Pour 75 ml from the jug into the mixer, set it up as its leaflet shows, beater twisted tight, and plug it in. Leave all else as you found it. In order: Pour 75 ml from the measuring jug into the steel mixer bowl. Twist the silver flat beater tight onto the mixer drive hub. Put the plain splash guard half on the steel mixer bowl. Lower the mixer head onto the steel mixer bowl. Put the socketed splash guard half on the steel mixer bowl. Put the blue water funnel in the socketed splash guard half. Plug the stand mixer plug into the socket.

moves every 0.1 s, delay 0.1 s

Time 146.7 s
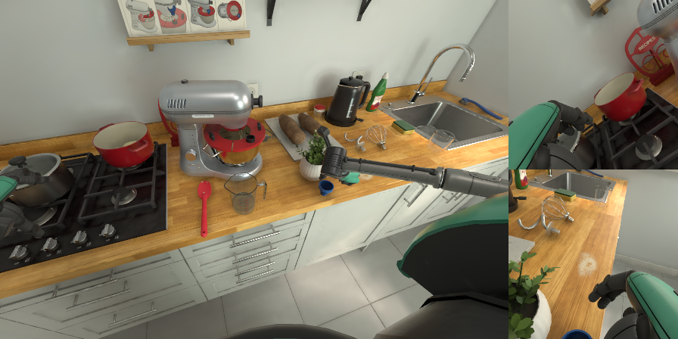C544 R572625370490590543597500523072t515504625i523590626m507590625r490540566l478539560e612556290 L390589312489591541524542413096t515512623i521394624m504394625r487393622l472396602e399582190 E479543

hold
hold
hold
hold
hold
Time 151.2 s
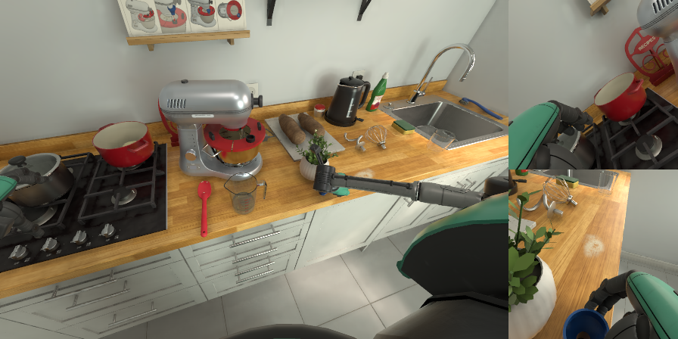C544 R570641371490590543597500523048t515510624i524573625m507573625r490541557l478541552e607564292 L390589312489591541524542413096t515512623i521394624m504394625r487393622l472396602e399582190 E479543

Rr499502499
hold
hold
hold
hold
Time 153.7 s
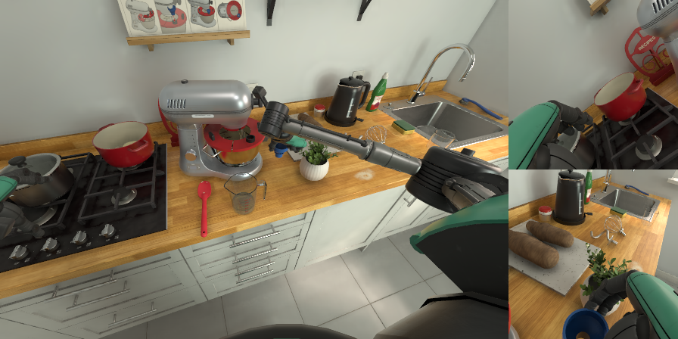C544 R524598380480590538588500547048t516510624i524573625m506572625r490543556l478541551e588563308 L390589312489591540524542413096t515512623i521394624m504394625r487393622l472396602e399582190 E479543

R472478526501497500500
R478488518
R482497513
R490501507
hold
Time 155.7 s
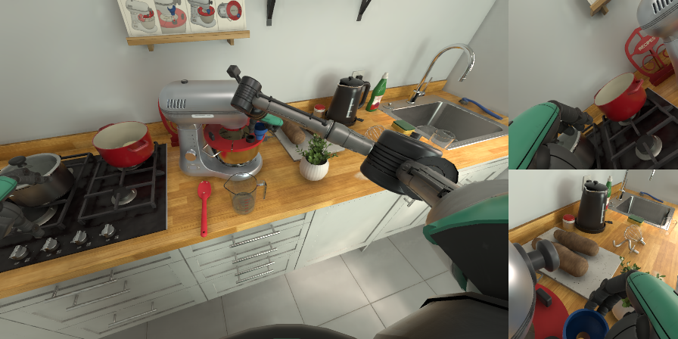C544 R508592393478590537586500550048t515510624i524573625m506572625r490543556l478541551e568561316 L390589312489591541524542413096t515512623i521394624m504394625r487393622l472396602e398582190 E479543

R481503515499500499500
R486505510499500499500
R492506506
hold
hold
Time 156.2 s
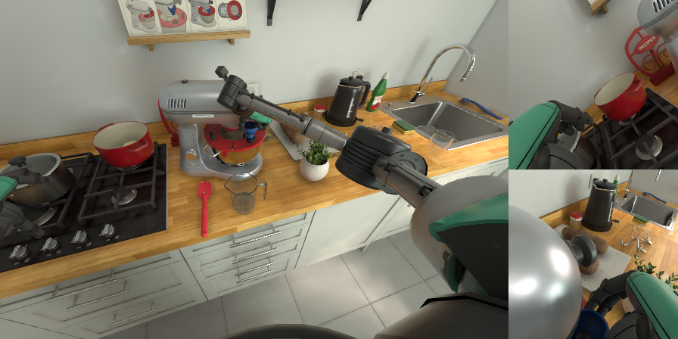C544 R501594399480591535586499550048t515510624i524573625m506572625r490543556l478541551e557559318 L390589312489591540524542413096t515512623i521394624m504394625r487393622l472396602e399582190 E479543

R500500500
hold
hold
hold
hold
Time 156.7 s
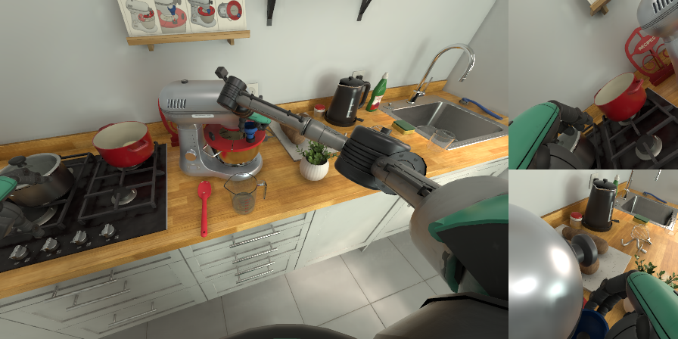C544 R501594399480591536586499550048t515510624i524573625m506572625r490543556l478541551e557559318 L390589312489591540524542413096t515512623i521394624m504394625r487393622l472396602e399582190 E479543

R501500500
R501502500
R500504500
R500505500
R500505500
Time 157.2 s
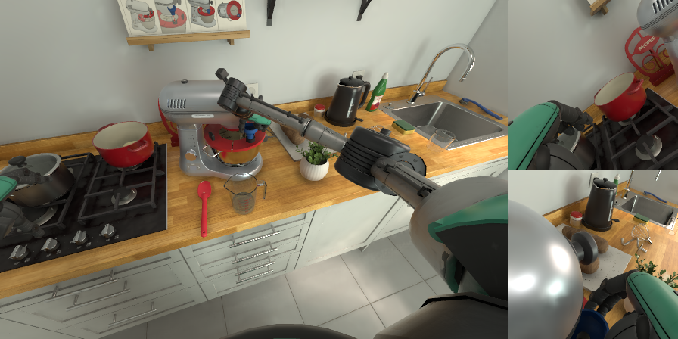C544 R501596399480591536586499550048t515510624i524573625m506572625r490543556l478541551e556560318 L390589312489591541524542413096t515512623i521394624m504394625r487393622l472396602e399582190 E479543

R500504500
R500504500
R500505499
R500505499
R500504500
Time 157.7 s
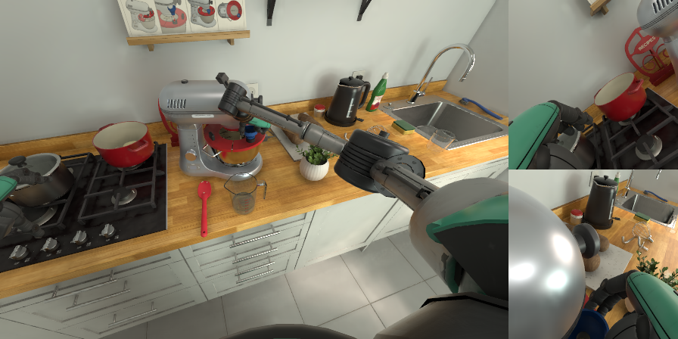C544 R501599399480591536586499550048t515510624i524573625m506572625r490543556l478541551e556561317 L390589312489591541524542413096t515512623i521394624m504394625r487393622l472396602e399582190 E479543

R500505500
R500505500
R500499500t499513499i498494499m501493498
R500499500
hold
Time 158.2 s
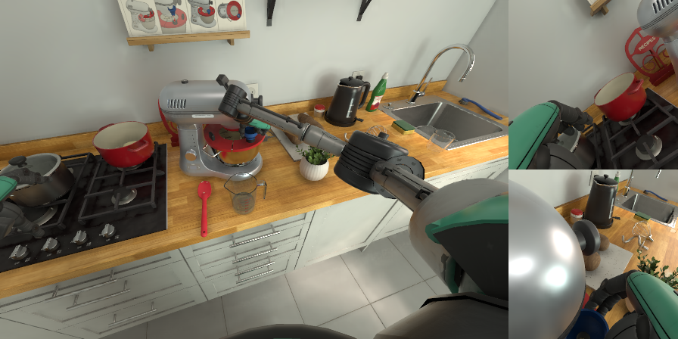C544 R501599399480591536586499550048t515510624i523573625m507572625r490543556l478541551e556561317 L390589312489591541524542413096t515512623i521394624m504394625r487393622l472396602e399582190 E479543

hold
hold
hold
hold
hold
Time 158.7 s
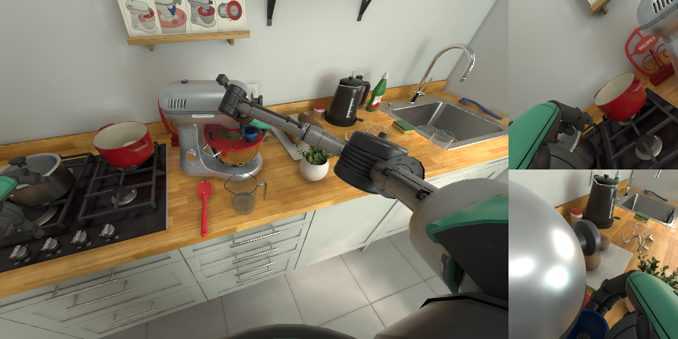C544 R501599399480591536586499550048t515510624i523573625m507572625r490543556l478541551e556561317 L390589312489591541524542413096t515512623i521394624m504394625r487393622l472396602e399582190 E479543

hold
hold
hold
hold
hold
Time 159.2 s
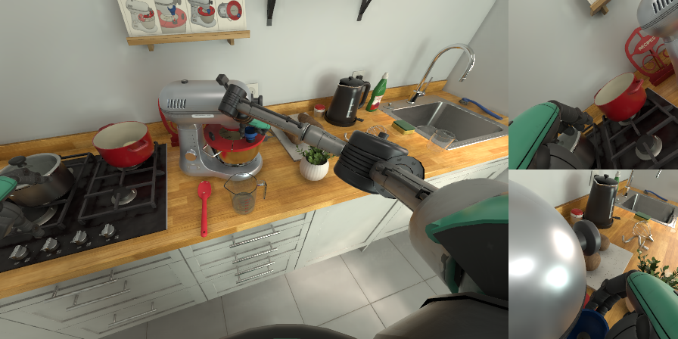C544 R501599399480591536586499550048t515510624i523573625m507572625r490543556l478541551e556561317 L390589312489591541524542413096t515512623i521394624m504394625r487393622l472396602e399582190 E479543

hold
hold
hold
Rt500507500i500497500m500496499
Rt500501500i500499500m500499500
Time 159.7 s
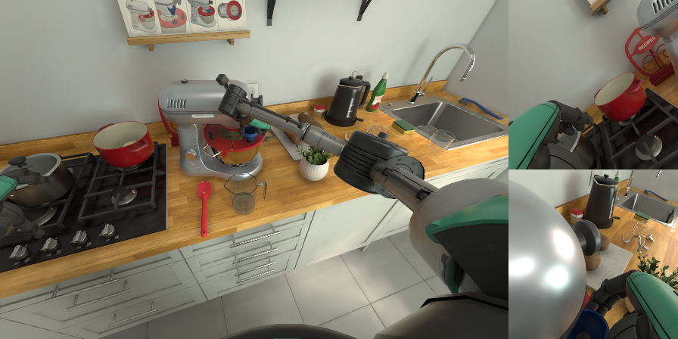C544 R501599399480591536586499550048t515510624i523573625m507572625r490543556l478541551e556561317 L390589312489591541524542413096t515512623i521394624m504394625r487393622l472396602e399582190 E479543

Rt500499500i500501500m500501500
Rt500499500i500502500m500502500
Rt500498500i500502500m500502500
Rt500498500i500503500m500503500
Rt500493500i500510500m500511500r500499502l500499502
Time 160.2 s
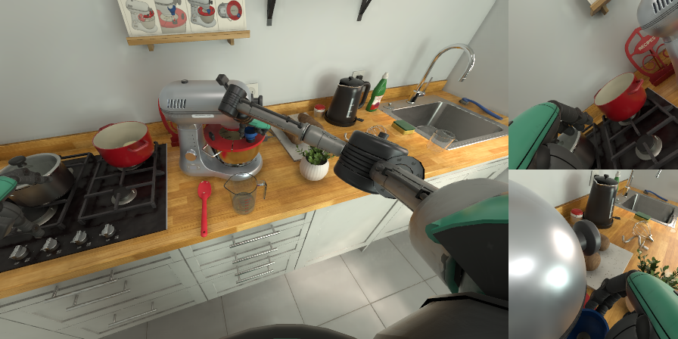C544 R501599399480591536586499550053t515508624i523576625m507575625r490543556l478541551e556561317 L390589312489591541524542413096t515512623i521394624m504394625r487393622l472396602e399582190 E479543

Rt500495500i500511500m500512500r500498506l500499503
Rt500499500r500499505l501497504
Rt500503500r500499503l501499505
Rr501498504
Rl500500503
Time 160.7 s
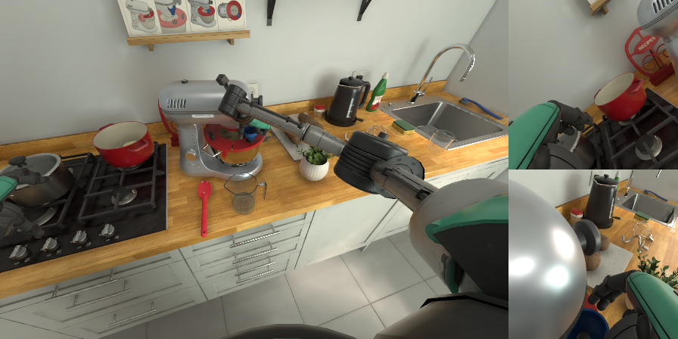C544 R501599399480591536586499550067t515505625i523587625m507587625r490540562l478539557e556561317 L390589312489591541524542413096t515512623i521394624m504394625r487393622l472396602e399582190 E479543

Ri501500500m499500500r500499503
Rl500500502
Rr500501501
Rr500501501
hold
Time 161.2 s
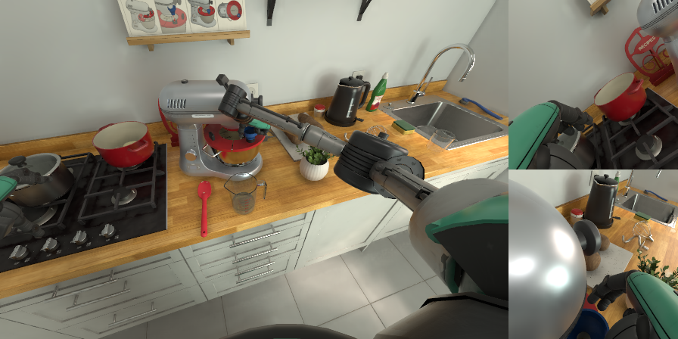C544 R501599399480591536586499550067t515506625i524587625m506587625r490540565l478539560e556561317 L390589312489591541524542413096t515512623i521394624m504394625r487393622l472396602e399582190 E479543

Rr500500501
hold
hold
hold
R503490497
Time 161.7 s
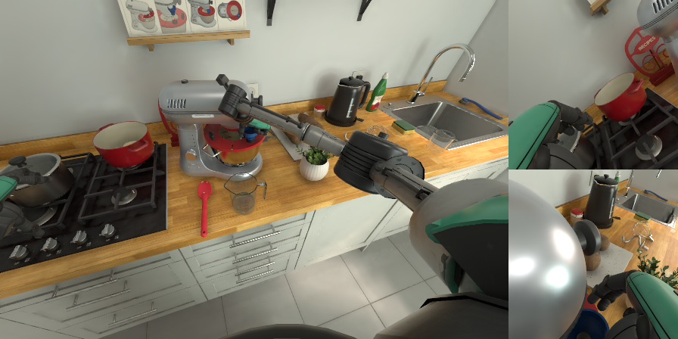C544 R501599399480591536586499550067t515506625i524587625m506587625r490540566l478539560e556561317 L390589312489591541524542413096t515512623i521394624m504394625r487393622l472396602e399582190 E479543

R507481494
R516480489
R526485484500499499500
R536488482498496497500
R543489484496492494500
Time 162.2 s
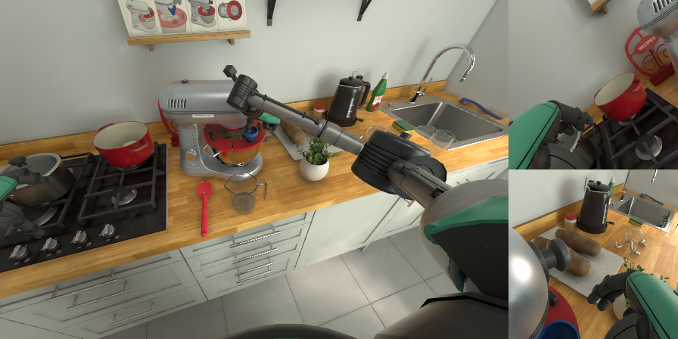C544 R509591394480591536586498551066t515506625i524587625m506587625r490540566l478539560e565561317 L390589312489591541524542413096t515512623i521394624m504394625r487393622l472396602e399582190 E479543

R547489490494486490500e545488491
R547488497492482487500e543482490
R548488499491481485500
R547488499490480485500
R547488499490480485500
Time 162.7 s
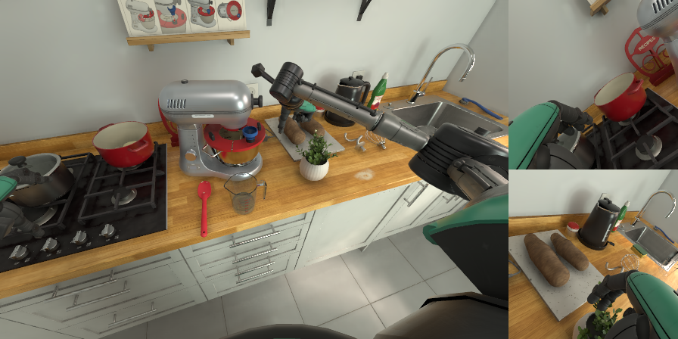C544 R534586390493598520566490574066t515506625i524587625m506587625r490540566l478539560e587555311 L390589312489591541524542413096t515512623i521394624m504394625r487393622l472396602e399582190 E479543

R548487499491480485500
R548488498491480485500
R548488498491480486500
R547488498491480486500
R547489498491480485500
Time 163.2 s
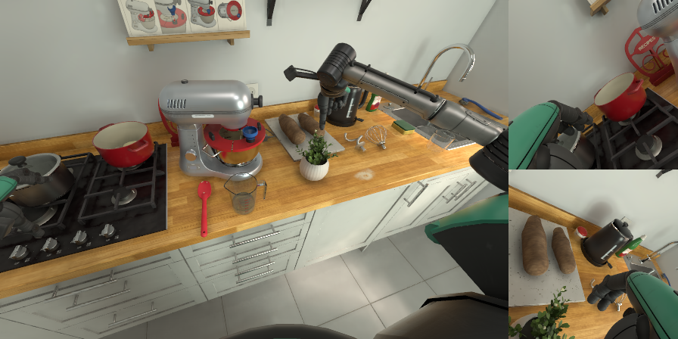C544 R560580389515599504532491594066t515506625i524587625m506587625r490540566l478539560e603547303 L390589312489591541524542413096t515512623i521394624m504394625r487393622l472396602e399582190 E479543

R547489498492480485500
R547489497492480485500
R547489497491480485500
R547490497491480485500
R547490497491480485500
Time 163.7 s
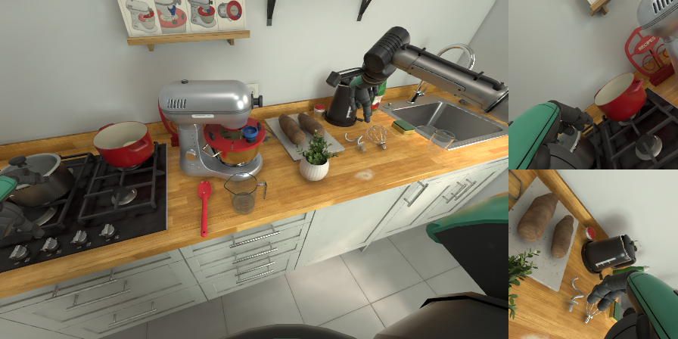C544 R586574387541591499494503600066t515506625i524587625m506587625r490540566l478539560e613541293 L390589312489591541524542413096t515512623i521394624m504394625r487393622l472396602e399582190 E479543

R545490497492481486500
R541491497493483487500
R537492497493485488500
R533492497493486490500
R529493498494487491500
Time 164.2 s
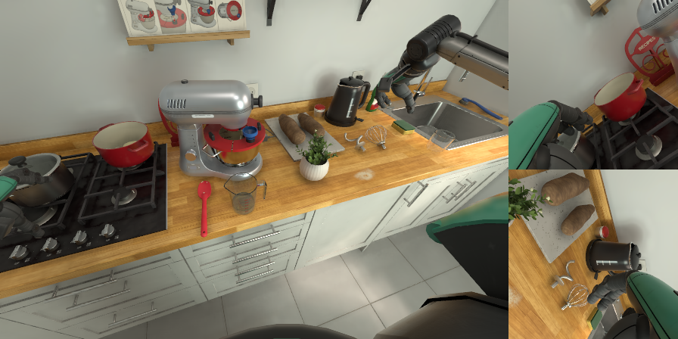C544 R609569386561579504466522591066t515506625i524587625m506587625r490540566l478539560e618536286 L390589312489591541524542413096t515512623i521394624m504394625r487393622l472396602e399582190 E479543

R523495498496490493500
R516497498497493495500
R509498499
R503499500500499499500
hold
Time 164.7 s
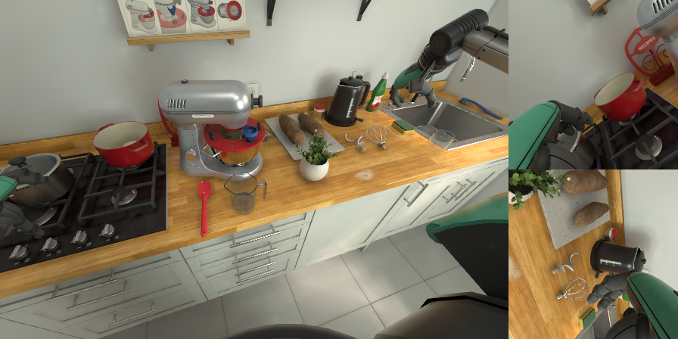C544 R619566386567574508456531584066t515506625i524587625m506587625r490540566l478539560e620535283 L390589312489591541524542413096t515512623i521394624m504394625r487393622l472396602e399582190 E479543

R499500500
hold
hold
hold
B499498502
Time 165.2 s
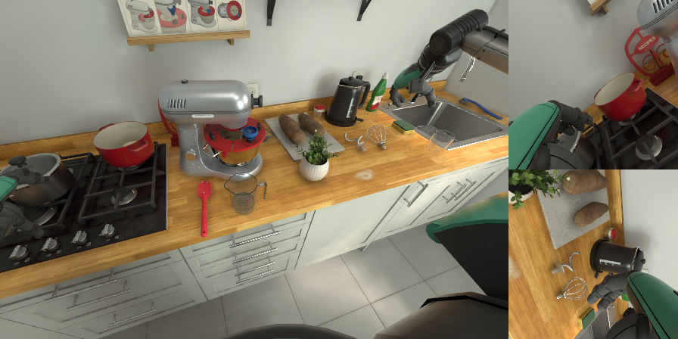C544 R619566386567574508456531584066t515506625i524587625m506587625r490540566l478539560e620535283 L390589312489591541524542413096t515512623i521394624m504394625r487393622l472396602e399582190 E479543

B498495506
B496492510
B495489513
B493486517
B492484521
